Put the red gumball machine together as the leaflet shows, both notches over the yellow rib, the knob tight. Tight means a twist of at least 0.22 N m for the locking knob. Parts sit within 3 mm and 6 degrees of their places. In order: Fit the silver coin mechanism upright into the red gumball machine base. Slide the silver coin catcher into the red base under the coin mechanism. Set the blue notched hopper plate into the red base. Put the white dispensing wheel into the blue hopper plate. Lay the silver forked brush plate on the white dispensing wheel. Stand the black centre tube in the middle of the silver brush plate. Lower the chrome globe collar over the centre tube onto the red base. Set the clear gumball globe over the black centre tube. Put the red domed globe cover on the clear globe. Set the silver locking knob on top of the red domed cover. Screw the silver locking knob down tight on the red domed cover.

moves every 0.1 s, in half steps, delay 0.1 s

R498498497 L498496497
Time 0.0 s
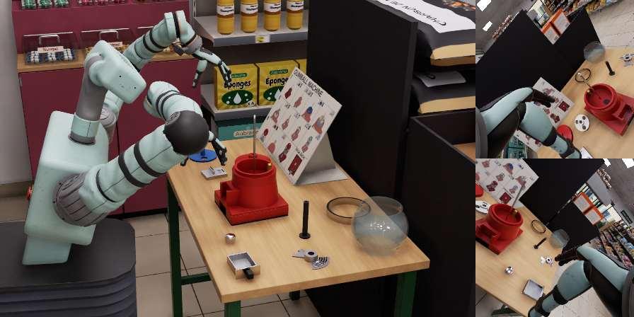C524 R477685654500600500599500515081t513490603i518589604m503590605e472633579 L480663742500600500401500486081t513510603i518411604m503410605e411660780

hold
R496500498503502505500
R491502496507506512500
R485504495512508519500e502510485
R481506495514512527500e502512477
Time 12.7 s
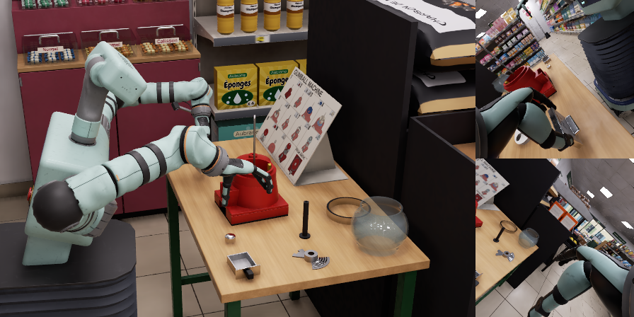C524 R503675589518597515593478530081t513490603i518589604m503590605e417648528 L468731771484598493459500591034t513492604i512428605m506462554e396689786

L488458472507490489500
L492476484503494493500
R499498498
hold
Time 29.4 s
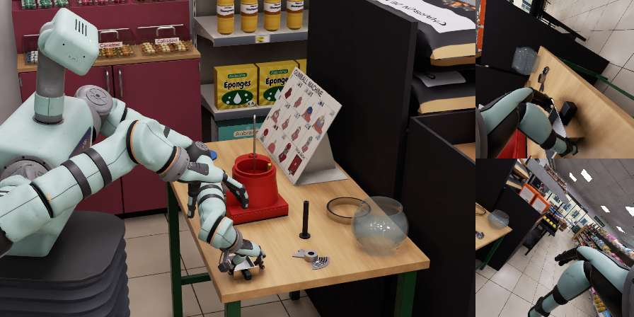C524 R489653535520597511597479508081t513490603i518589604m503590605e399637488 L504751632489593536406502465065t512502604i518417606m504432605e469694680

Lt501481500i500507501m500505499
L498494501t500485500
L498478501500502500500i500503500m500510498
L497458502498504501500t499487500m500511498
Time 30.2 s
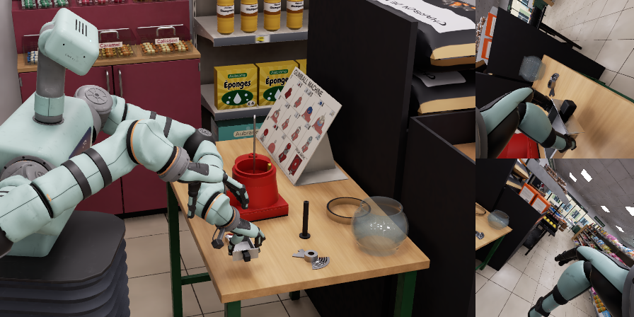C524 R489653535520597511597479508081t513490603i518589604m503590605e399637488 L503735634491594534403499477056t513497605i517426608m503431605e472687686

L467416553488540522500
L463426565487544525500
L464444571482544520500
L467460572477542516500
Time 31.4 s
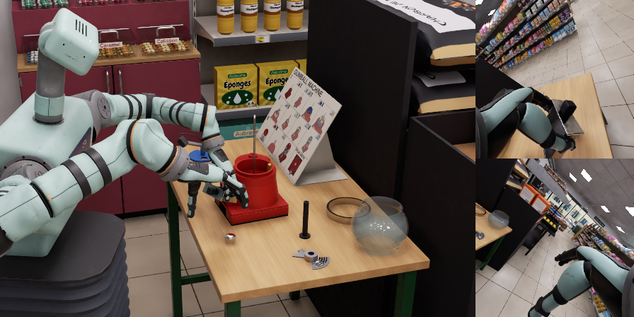C524 R489653535520597511597479508081t513490603i518589604m503590605e399637488 L485716672485599495425492565056t512496605i517426608m503431605e431683745

L447532575503532486500e401508526
L439540573511530479500e391514518
L439546568514528473500e385524505
L442550566515524472500e382538491
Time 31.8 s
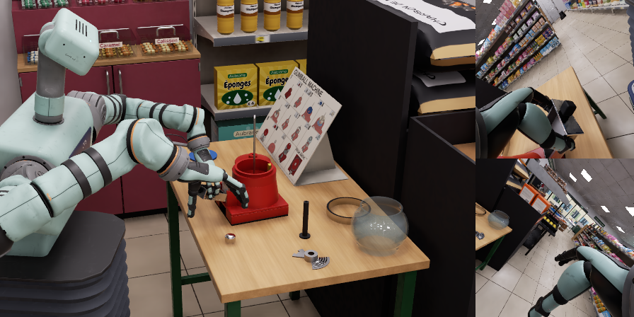C524 R489653536520597511597479508081t513490603i518589604m503590605e399637488 L476722686495600498439498580056t511496605i517426608m503430605e408685751

L453554562513524475500
L466558556510524478500
L488564545508524483500
L504564533505524490500
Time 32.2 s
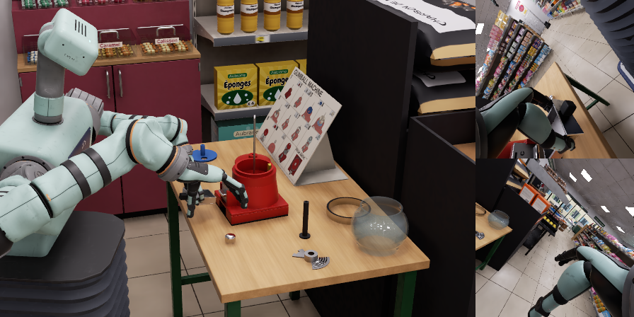C524 R489653535520597511597479508081t513490603i518589604m503590605e399638488 L467736702517598506457503590056t511496605i517426608m503430605e384694747

L513550520502516496500t501486500
L514532508502506499500
L507516503
L500502500
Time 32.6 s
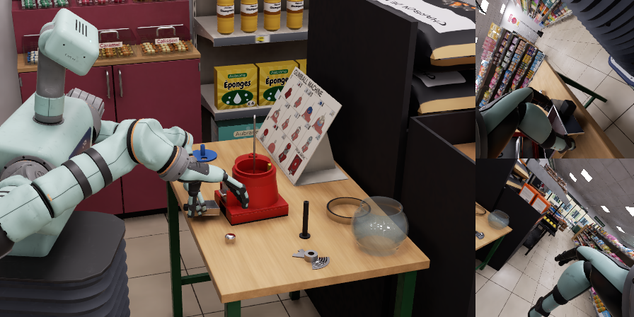C524 R489653536520597511597479508081t513490603i518589604m503590605e399638488 L470747706521598505466502594056t513496605i517426608m503431605e384700743

hold
hold
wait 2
L500496500t498486500
hold
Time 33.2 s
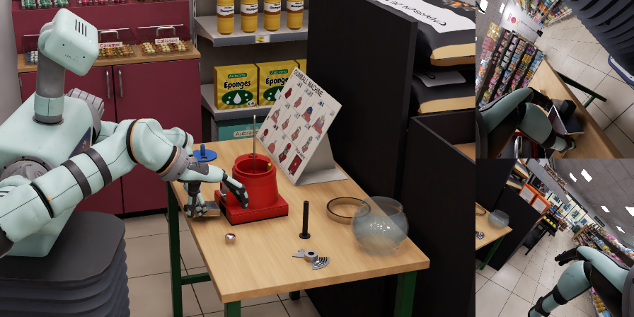C524 R489653535520597511597479508081t513490603i518589604m503590605e399638488 L470747706521598506466502594056t513496605i517426608m503430605e385700743

hold
L499496498
L502496496499494503500
L506494494499488506500
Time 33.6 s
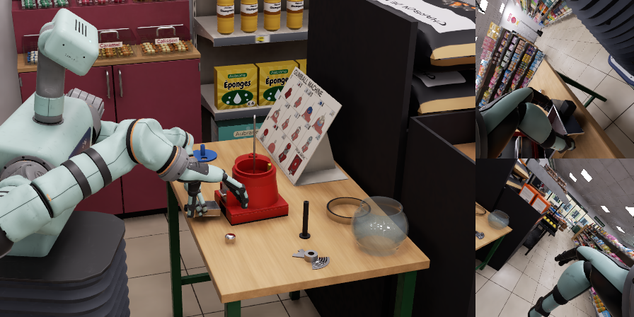C524 R489653535520597511597479508081t513490603i518589604m503590605e399638488 L470747706521598506466502594056t512496605i517426608m503430605e385700743

L507494493497488507500e513506499
L509494492497488507500
L509496495499486506500
L508496498500490504500
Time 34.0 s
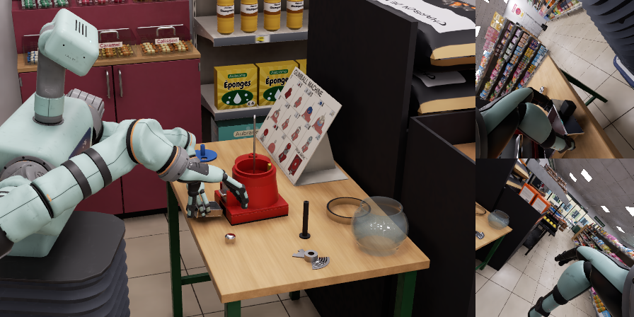C524 R489653535520597511597479508081t513490603i518589604m503590605e399638488 L472746704515599505457502590056t512496605i517426608m503430605e388701743

L507496500
L506494501
L503494501
L500494500
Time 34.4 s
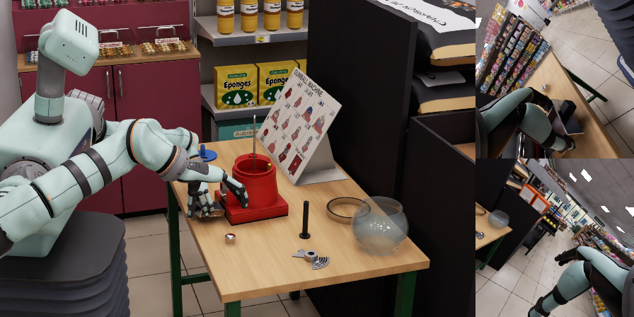C524 R489653535520597511597479508081t513490603i518589604m503590605e399638488 L474746704513599506453501588056t512496605i517426608m503430605e390701744

L498494501
L502494499
L503496498501502497500
L504500500501504494500
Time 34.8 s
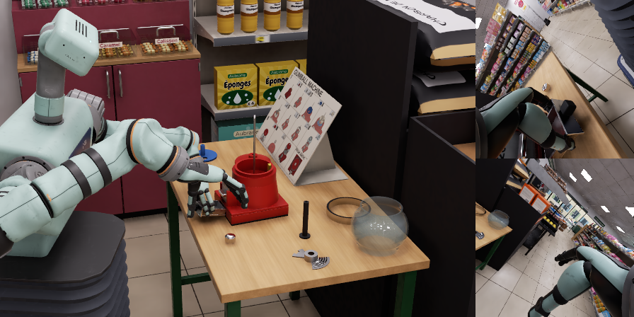C524 R489653535520597511597479508081t513490603i518589604m503590605e399638488 L474745704513599506453501588056t512496605i517426608m503430605e390700744

L505502504504506491500
L503504505505508490500
L503504505505508490500
L503502505505508490500
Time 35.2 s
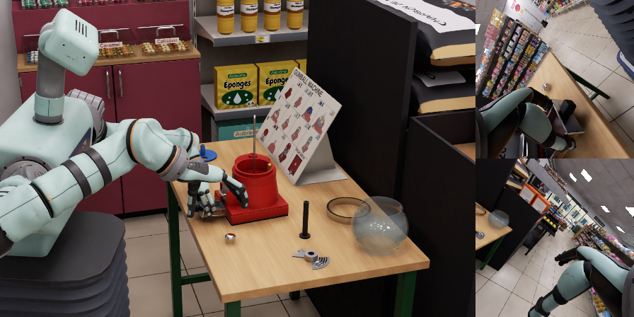C524 R489653536520597511597479508081t513490603i518589604m503590605e399638488 L475746705519598508457501590056t513496605i517425608m503431605e390702743

L503502505504508491500
L502504508503508489500
L502504508504508488500
L503504505505506490500
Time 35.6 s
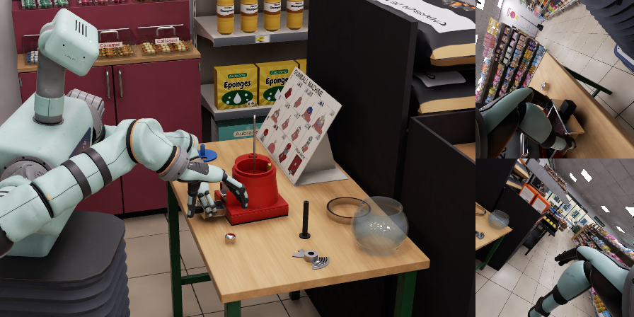C524 R489653536520597511597479508081t513490603i518589604m503590605e399638488 L477748706527596509463501593056t513496605i517425608m503430605e388704741

L500502504504504491500
L499500503
L498498501502502499500
hold
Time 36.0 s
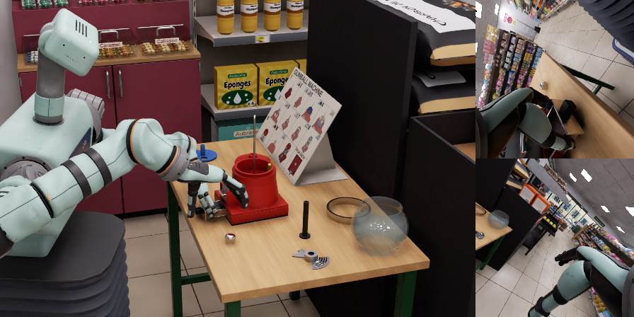C524 R489653535520597511597479508081t513490603i518589604m503590605e399638488 L478749707533594511466501594056t512496605i517425608m503430605e386706740

L499496498500500500500
L506496501
L516496507
L524498509500498500500
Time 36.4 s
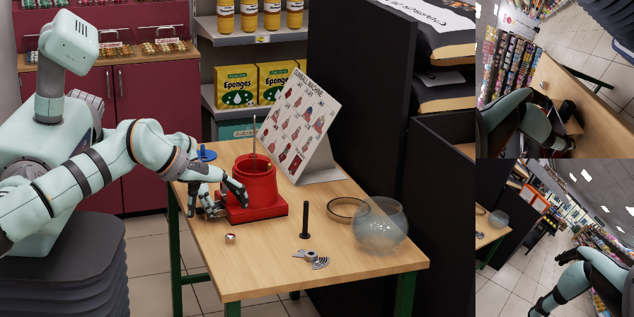C524 R489653535520597511597479508081t513490603i518589604m503590605e399638488 L478749708533594511466501594056t512496605i517425608m503430605e387706740

L527498509
L521498508500498500500
L509496504
L500496500500500500500
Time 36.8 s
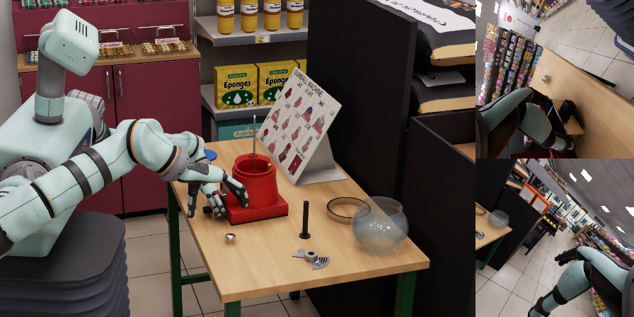C524 R489653535520597511597479508081t513490603i518589604m503590605e399638488 L483749709533594511465501594056t512496605i517425608m503430605e392706740

hold
hold
Lt499492500m501505500
Lt500499500m500501500
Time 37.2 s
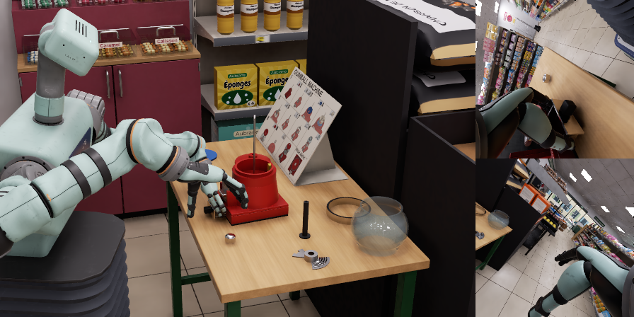C524 R489653535520597511597479508081t513490603i518589604m503590605e399638488 L484749710532594511465501594056t512496605i517425608m503430605e393706741

Lt500501500m500499500
Lt500502500i500498500m500499500
Lm500498500
Lt500502501m500497500
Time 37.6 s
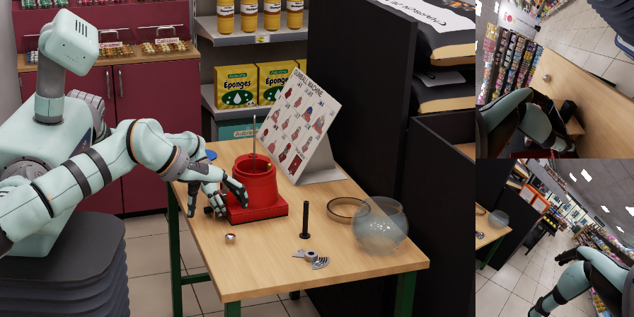C524 R489653535520597511597479508081t513490603i518589604m503590605e399638488 L484749709532594511465501594060t512499605i517425608m503428606e393706741

Lt500506500i500495499m500491500
Lt500507499i500491498m500487499
Li500490497
hold
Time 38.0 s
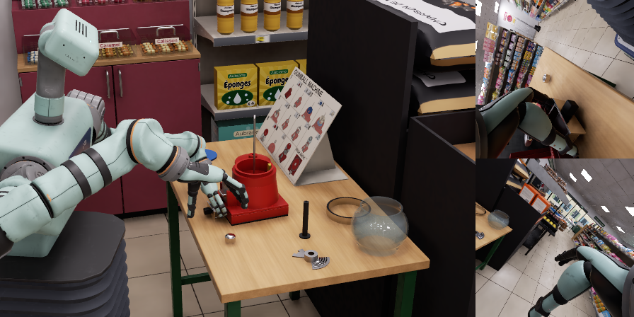C524 R489653535520597511597479508081t513490603i518589604m503590605e399638488 L484749709532594511465501594074t512504605i517418606m503418605e393706741

L491496501t501502500m500498500e494504494
L478496499
L466498495i501498499
L456498490
